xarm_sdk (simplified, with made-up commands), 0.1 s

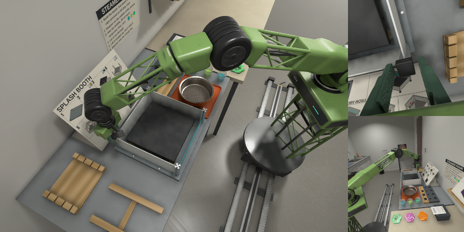R 1135 126 133, 0 0 -100, 56 83 0, 42. Base. Camera 947 558 938, -10 -53 -84, -99 15 2
arm.set_servo_cartesian([1134.7, 125.9, 133.5, -180.0, -0.1, 145.8])
arm.set_gripper_position(344)
base.move(0.0, 0.0, 0.0)

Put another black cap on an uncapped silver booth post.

arm.set_servo_cartesian([1134.1, 125.0, 147.5, -179.9, -0.1, 145.8])
